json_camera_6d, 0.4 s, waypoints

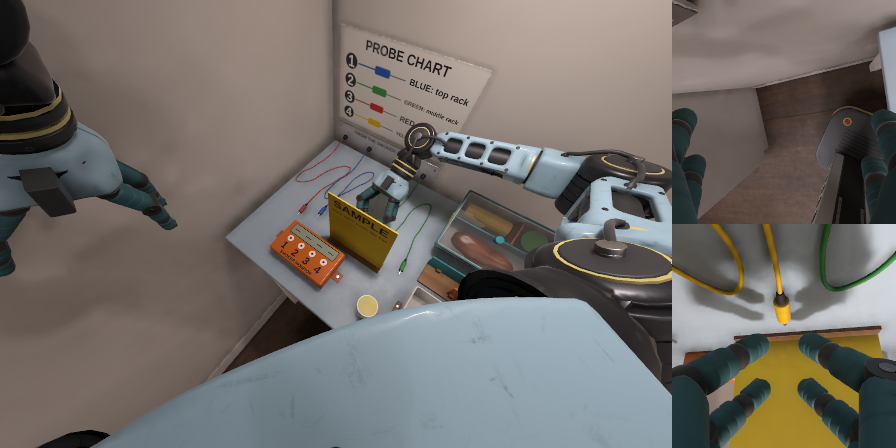R 84 -11 583, -51 79 34, 70 61 -36, 19, tips 18 -17 131, 19 18 131, -19 18 132, -19 -18 131. L -273 3 251, -42 53 74, 71 -31 63, 112, tips 19 66 131, 19 -66 131, -19 -66 131, -19 66 131. Base. Head -20 60. Camera 553, 0 -50 -86
{"right": {"position": [0.084, -0.011, 0.583], "rotation": [0.498, -0.057, 0.865, 0.702, 0.613, -0.363], "gripper": 0.019, "thumb": [0.018, -0.017, 0.131], "index": [0.019, 0.018, 0.131], "middle": [-0.019, 0.018, 0.132], "ring": [-0.019, -0.018, 0.131]}, "left": {"position": [-0.273, 0.003, 0.251], "rotation": [-0.560, -0.791, 0.246, 0.714, -0.311, 0.627], "gripper": 0.112, "thumb": [0.019, 0.066, 0.131], "index": [0.019, -0.066, 0.131], "middle": [-0.019, -0.066, 0.131], "ring": [-0.019, 0.066, 0.131]}, "base": [0.000, 0.000, 0.000], "head": [-0.351, 1.043]}

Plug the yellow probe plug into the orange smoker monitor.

{"right": {"position": [0.085, 0.003, 0.608], "rotation": [0.457, -0.086, 0.886, 0.750, 0.573, -0.331], "gripper": 0.019, "thumb": [0.018, -0.018, 0.132], "index": [0.019, 0.017, 0.131], "middle": [-0.019, 0.018, 0.131], "ring": [-0.019, -0.018, 0.131]}, "left": {"position": [-0.273, 0.003, 0.251], "rotation": [-0.560, -0.791, 0.245, 0.714, -0.311, 0.627], "gripper": 0.112, "thumb": [0.019, 0.066, 0.131], "index": [0.019, -0.066, 0.131], "middle": [-0.019, -0.066, 0.131], "ring": [-0.019, 0.066, 0.131]}, "base": [0.000, 0.000, 0.000], "head": [-0.350, 1.043]}
